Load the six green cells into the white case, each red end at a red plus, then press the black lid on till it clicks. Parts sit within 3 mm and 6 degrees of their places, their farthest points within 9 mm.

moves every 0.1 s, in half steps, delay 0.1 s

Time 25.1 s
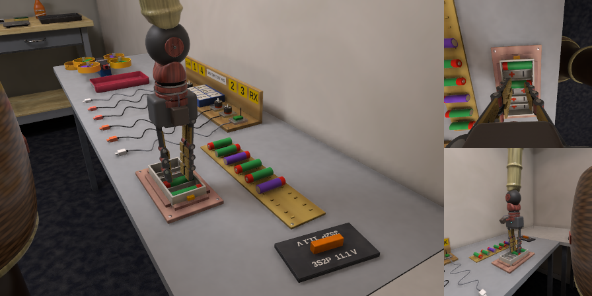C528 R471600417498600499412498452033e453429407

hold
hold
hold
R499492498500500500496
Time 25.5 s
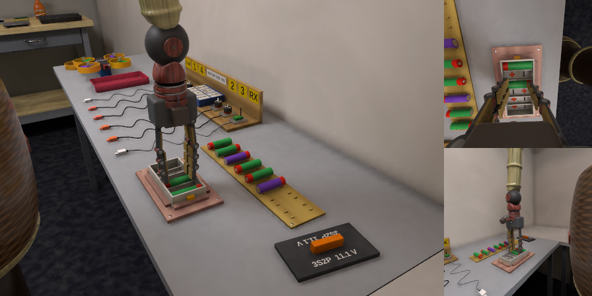C528 R471600417499600500413499451046e453429407

R499488498
R502484499
hold
hold
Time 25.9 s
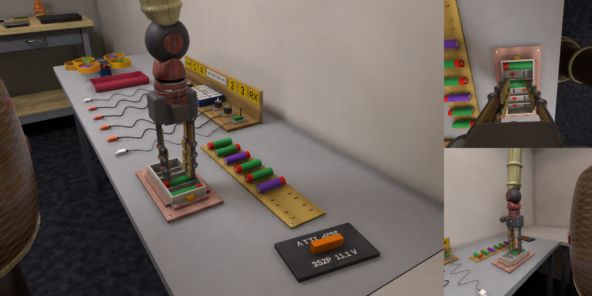C528 R471598417499600499413499451044e452427407

R497498499
hold
R502494499
R512486500
R531482504500500500539
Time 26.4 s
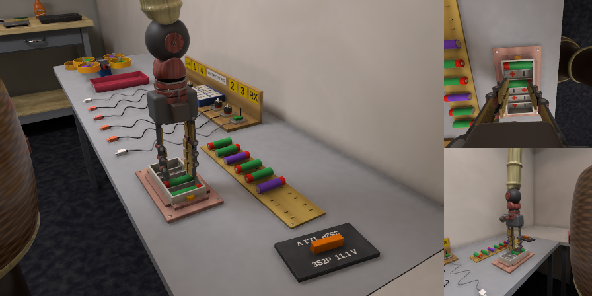C528 R471598417499600499413498451044e452427407

R563484511
R587490515
R603496519
R608498518501500497500
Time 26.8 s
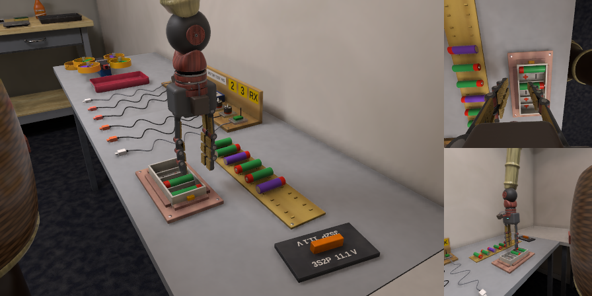C528 R484595419498600499413498451049e455427405

R609496517
R602496517
R588502517501498497500
R568510512
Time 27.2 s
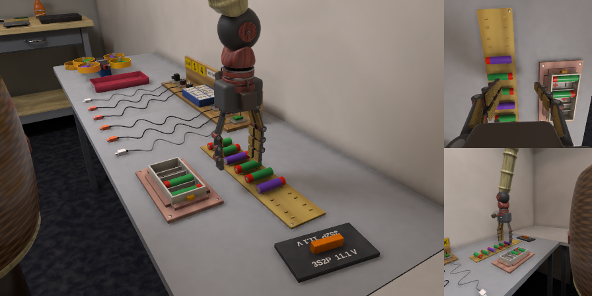C528 R510595424499600499413499451083e463436404

R537516508501500497500
R514514503
R498508501
hold
